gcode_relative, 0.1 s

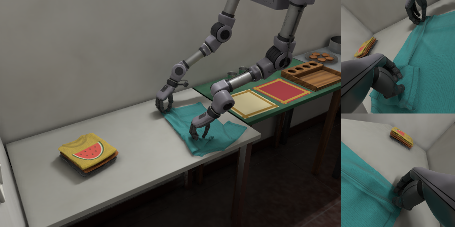R 499 -118 822, -4 6 -100, 97 24 -2, 10, tips 14 34 124, 22 59 125, 5 59 126, -12 60 122, -31 60 110. L 417 159 822, -1 4 -100, -89 45 3, 16, tips 15 -32 124, 22 -62 125, 5 -62 125, -12 -63 122, -32 -64 109. Base. Camera 926 1294 1703, -26 -81 -52, -95 32 -2

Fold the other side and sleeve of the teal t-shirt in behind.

T1 G91 G1 X-0.1 Y0.6 Z-0.9 A0.0 B0.0 C0.0 S10.1
T2 G91 G1 X0.1 Y-0.5 Z-1.0 A0.0 B0.0 C0.0 S16.4
